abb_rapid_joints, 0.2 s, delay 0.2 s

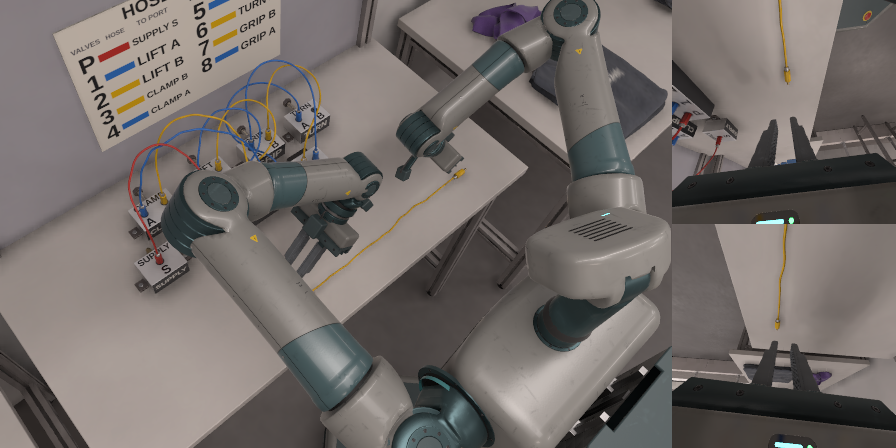R joints 111 39 -125 129 -95 102 -2, 474 -359 968, 2 -63 -78, 100 -3 5, 24. L joints 106 8 -116 113 -76 101 10, 467 125 968, -1 62 -78, -100 -2 0, 24. Torso joints 701. Base. Camera 91 460 2038, 33 -39 -86, -66 -74 9
T_ROB_R: MoveAbsJ [111.0,39.4,-125.4,128.5,-95.3,102.1,-2.5], vmax, fine, tool0;
T_ROB_R: g_MoveTo 23.7;
T_ROB_L: MoveAbsJ [106.4,7.7,-115.6,113.1,-76.3,100.5,10.3], vmax, fine, tool0;
T_ROB_L: g_MoveTo 23.7;
Set_torso [700.8];
Set_base [0.0,0.0,0.0];

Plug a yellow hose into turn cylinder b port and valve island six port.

T_ROB_R: MoveAbsJ [106.4,45.3,-133.3,129.3,-107.3,99.9,-6.7], vmax, fine, tool0;
T_ROB_L: MoveAbsJ [99.8,1.1,-119.5,110.1,-79.2,99.5,15.3], vmax, fine, tool0;
Set_base [-0.1,0.1,0.0];
